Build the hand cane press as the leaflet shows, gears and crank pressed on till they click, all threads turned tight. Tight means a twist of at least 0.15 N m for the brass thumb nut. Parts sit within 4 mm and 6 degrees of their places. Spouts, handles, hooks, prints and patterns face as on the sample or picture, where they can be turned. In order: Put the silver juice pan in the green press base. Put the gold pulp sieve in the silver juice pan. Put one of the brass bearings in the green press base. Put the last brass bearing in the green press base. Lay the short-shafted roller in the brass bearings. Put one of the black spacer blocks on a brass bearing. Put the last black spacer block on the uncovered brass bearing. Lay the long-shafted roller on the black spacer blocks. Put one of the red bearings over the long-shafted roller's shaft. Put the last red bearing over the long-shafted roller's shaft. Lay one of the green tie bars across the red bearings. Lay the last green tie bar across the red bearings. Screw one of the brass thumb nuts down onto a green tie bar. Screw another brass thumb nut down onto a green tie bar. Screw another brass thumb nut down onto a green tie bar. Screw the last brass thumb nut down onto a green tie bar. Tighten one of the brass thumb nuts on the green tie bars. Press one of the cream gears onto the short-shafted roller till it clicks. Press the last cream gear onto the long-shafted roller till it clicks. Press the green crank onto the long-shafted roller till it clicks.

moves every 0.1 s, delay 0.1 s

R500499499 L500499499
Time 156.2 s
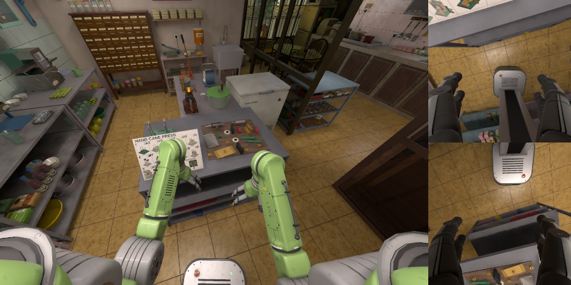C547 R539647313500600500400500501126t518426647i518574647m482574647r482426647e549613242 L463654333500600500600500499126t518574647i518426647m482426647r482574647e453614260

Rt500498499i500503499m500503499r500497499
Rt500490495i500510495m500510495r500490495
Rt500481488i500520489m500520489r500480489
Rt500477483i500524484m500524484r500476484
Rt500482485i500519486m500519486r500481486
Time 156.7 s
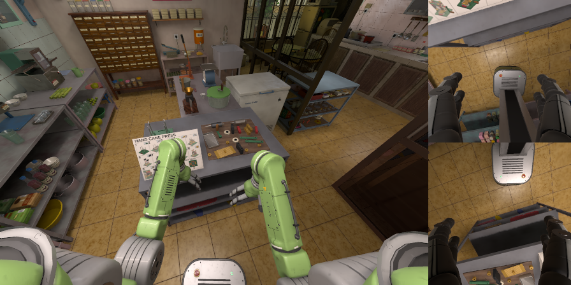C547 R539647313500600500400500501126t518411638i518588640m482588640r482412640e549612242 L463654333500600500600500499126t518574647i518426647m482426647r482574647e453614260

Rt500492492
hold
hold
R500500499i500499500m500499500r500501500
R503500501500500499500t500502502i500498502m500498502r500502502
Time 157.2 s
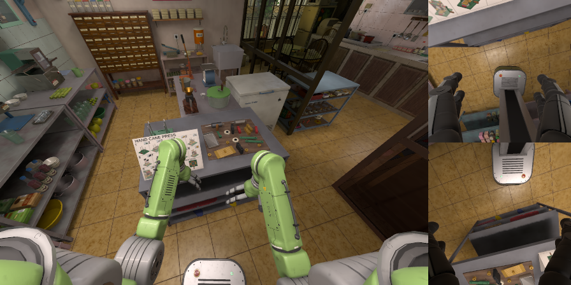C547 R539647313500600500400500501126t518399627i518601629m482601629r482399629e549612242 L463654333500600500600500499126t518574647i518426647m482426647r482574647e453614260

R507500505501500498500t500508506i500489508m500489508r500511508
R513500510501499496500t500502501i500497502m500497502r500503502
R520500515501499495500t500506504i500489507m500489507r500511507
R528500523502499493500t500498499i500504497m500504497r500496497e499505519 L500500499e500499500
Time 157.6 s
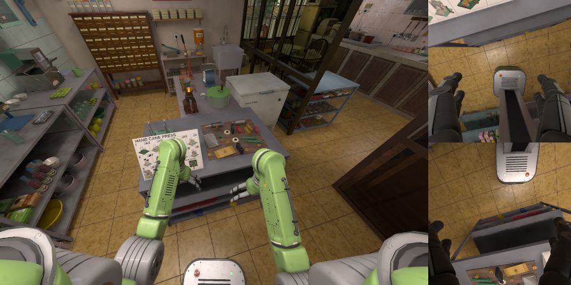C547 R543648316504600501400504500126t518404630i518594634m482594634r482406634e549612244 L463654333500600500600500499126t518574647i518426647m482426647r482574647e453614260

R534500528503498491500i500505496m500505496r500495496
R541500532503498488500
R546499535504498486500
R550496533504497484500
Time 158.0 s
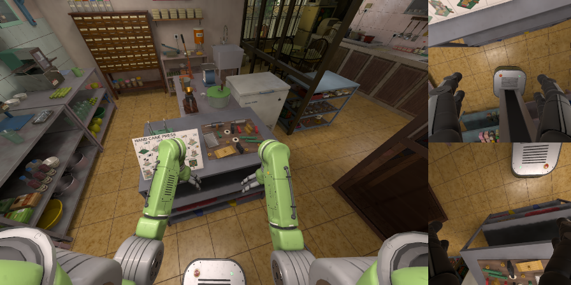C547 R559647329518598504402518498126t518403630i518598632m482598632r482402632e549614254 L463653333500600500600500499126t518574647i518426647m482426647r482574647e453613260

R552493529504496482500
R553491526503496480500e504503517
R554488524503496479500e504503517 Le500498500
R554485523503495479500
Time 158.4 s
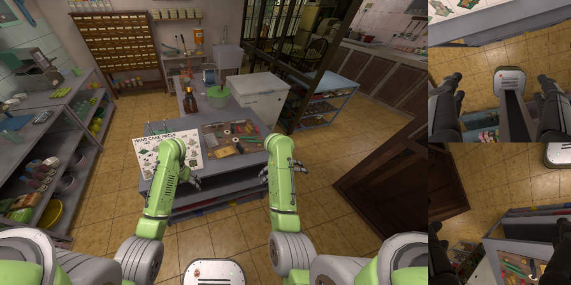C547 R583645342542590509410543494126t518403630i518598632m482598632r482402632e550616264 L463654332500600500600500499126t518574647i518426647m482426647r482574647e453613259

R553482521502495478500
R553478520501495476500
R552475518500494475500
R549471517499493475500
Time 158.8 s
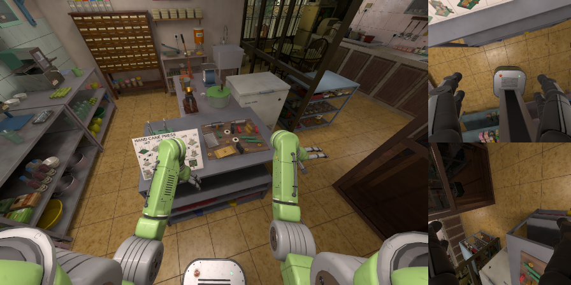C547 R604637351565575513426566489126t518402630i518598632m482598632r482402632e553617271 L463653332500600500600500499126t518574647i518426647m482426647r482574647e453612259

R548467516498493474500
R545464516497492472500
R542461515495492471500
R537457516492491469500
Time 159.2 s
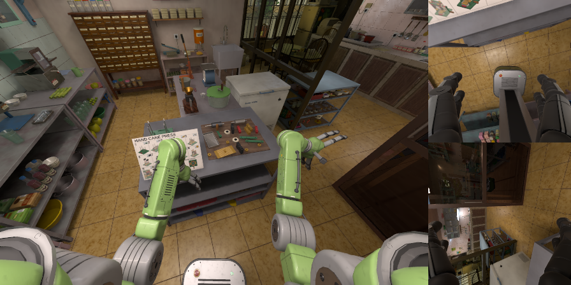C547 R628621360588543519461590478126t518402630i518598632m482598632r482402632e556619275 L463653332500600500600500499126t518574647i518426647m482426647r482574647e452612259

R533454517490489468500
R526454518488488467500
R520456519486488466500
R513461520484488467500
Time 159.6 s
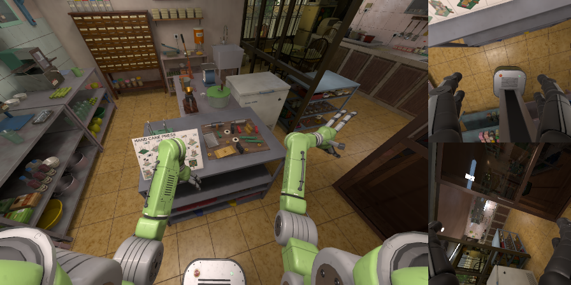C547 R641601368595503530509591460126t518402630i518598632m482598632r482402632e559620278 L463653332500600500600500499126t518574647i518426647m482426647r482574647e452612259

R506466522482487468500
R499475523480487469500
R495484523478487470500
R492495522476486472500
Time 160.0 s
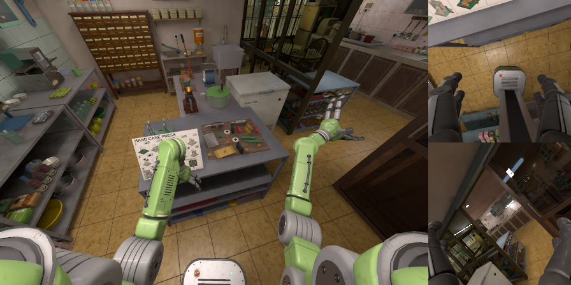C547 R644588378583473549554563444126t518402630i518598632m482598632r482402632e563621278 L463653332500600500600500499126t518574647i518426647m482426647r482574647e452612259

R490503521474486474500
R488514519473486475500
R488524517472486477500
R489535512470487479500
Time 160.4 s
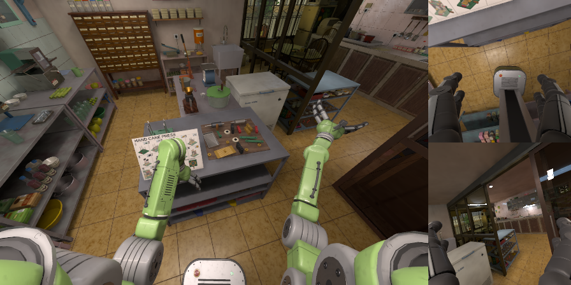C547 R639591388559471575580514442126t518402630i518598632m482598632r482402632e566622275 L463653332500600500600500499126t518574647i518426647m482426647r482574647e452612259

R491543506469487480500
R493550499469487483500
R495555493469487486500e505487491
R497557486470488488500 Le500503501
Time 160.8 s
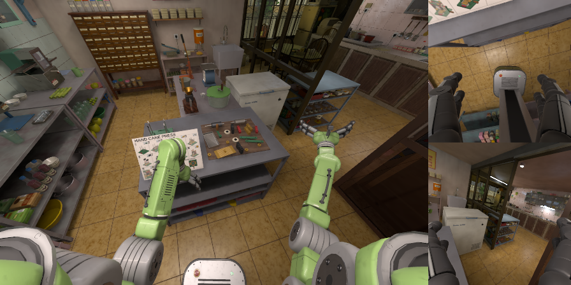C547 R636611391538495592587468462126t518402630i518598632m482598632r482402632e567616270 L463653332500600500600500499126t518574647i518426647m482426647r482574647e452612259

R499556480471489490500
R500554475472490492500
R502551471473491493500
R502549467474492495500
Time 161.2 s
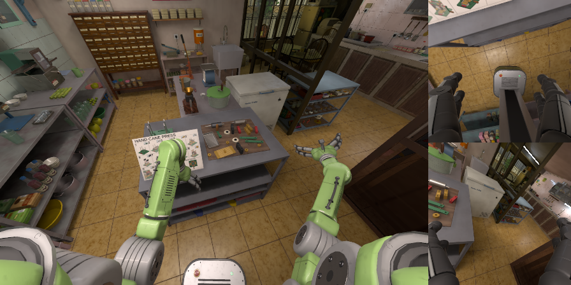C547 R635637382525530592584445495126t518402630i518598632m482598632r482402632e569613267 L463654332500600500600500499126t518574647i518426647m482426647r482574647e452614259

R503547463475492496500
R503544460476492497500
R503542458477493497500
R503538455477494498500
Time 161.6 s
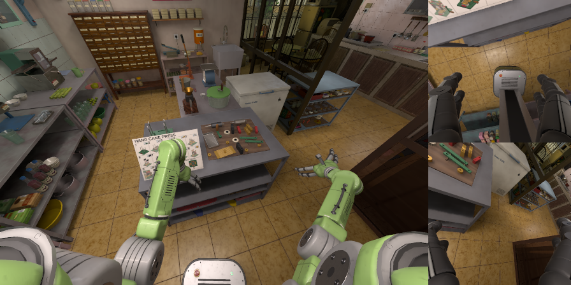C547 R637659366518560578579444525126t518402630i518598632m482598632r482402632e570612264 L463654332500600500600500499126t518574647i518426647m482426647r482574647e452614259

R502536452477494499500
R502531450478494500500
R502529447478494501500
R502525446478494501500
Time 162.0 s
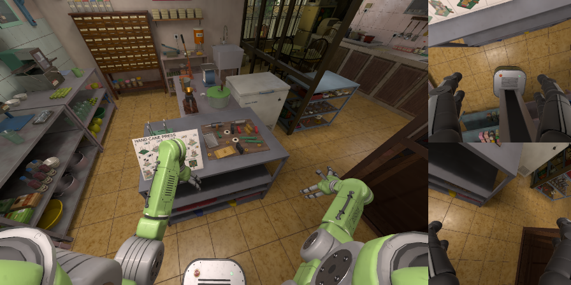C547 R638675344512582556575455549126t518402630i518598632m482598632r482402632e571611262 L463654332500600500600500499126t518574647i518426647m482426647r482574647e452614260

R501523445478494502500e503505496 Le500499501
R501520444479494502500e502506496
R500517444479495502500e503501496
R500512448481496503500e503497497
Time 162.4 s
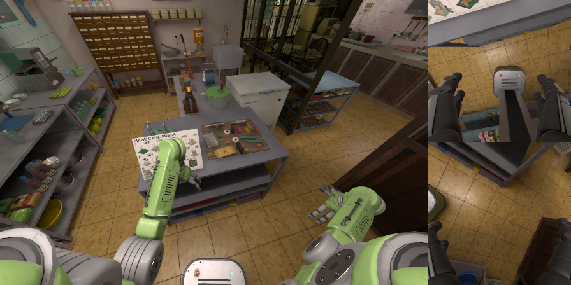C547 R638685320506596528570476567126t518402630i518598632m482598632r482402632e572611259 L463653332500600500600500499126t518574647i518426647m482426647r482574647e452613260

R499509453483496503500e503499498
R499505462486496503500
R499503470489497502500
R499502480493499501500
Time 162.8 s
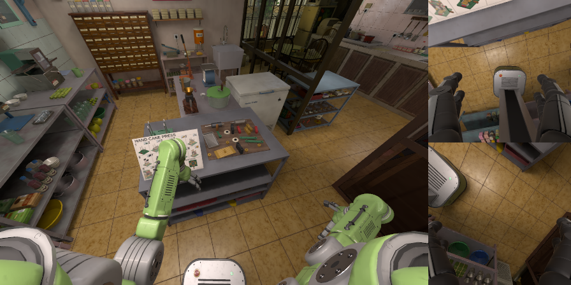C547 R638689300501600506566495575126t518402630i518598632m482598632r482402632e573611258 L463654333500600500600500499126t518574647i518426647m482426647r482574647e452613260

R498501487496499501500
R499500494
R499499498499500500500
R499499500
